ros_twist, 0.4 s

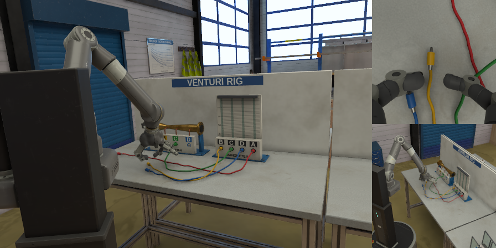R 520 -182 52, 45 14 -88, 41 -91 7, 26, tips 0 -26 157, 30 123 158, 0 23 160, -30 125 157. Base. Camera -824 -316 479, 98 -4 -20, -5 -100 -6

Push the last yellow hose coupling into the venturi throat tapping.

twist: {linear: {x: -0.002, y: 0.000, z: -0.003}, angular: {x: 0.02, y: 0.01, z: 0.00}}
gripper: {position: 0.026}
thumb: {thumb_x: 0.000, thumb_y: 0.000, thumb_z: 0.000}
index: {index_x: 0.000, index_y: 0.000, index_z: 0.000}
middle: {middle_x: 0.000, middle_y: 0.000, middle_z: 0.000}
ring: {ring_x: 0.000, ring_y: 0.000, ring_z: 0.000}
cmd_vel: {linear: {x: 0.000, y: 0.000}, angular: {z: 0.000}}
